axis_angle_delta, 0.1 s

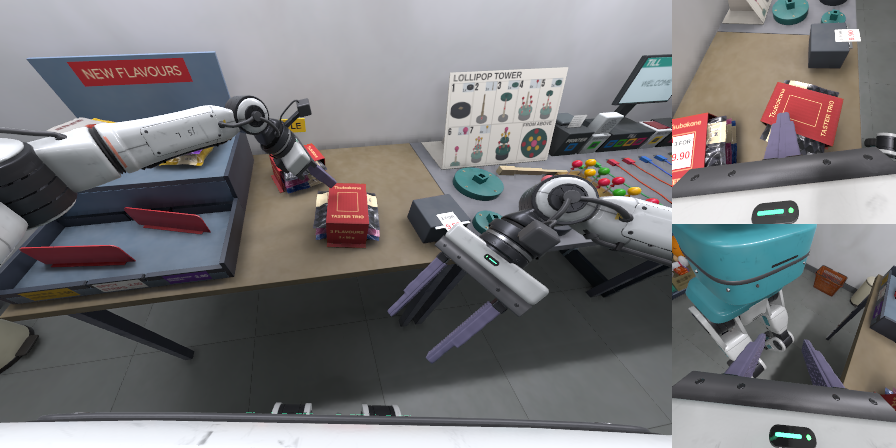R 253 -120 910, -43 62 -66, 80 60 4, 69. L 626 24 902, 27 -55 -79, -90 -43 0, 0. Base. Camera 148 1 1282, 65 1 -76, 1 -100 0

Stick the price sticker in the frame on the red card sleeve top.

right position: 0.9 0.7 0.9; rotation: 0.16 0.70 -0.70 15.1; gripper: 6.1
left position: 0.0 0.0 0.0; rotation: 0.70 0.33 0.63 0.1; gripper: 0.0
base: 0.0 0.0 0.0
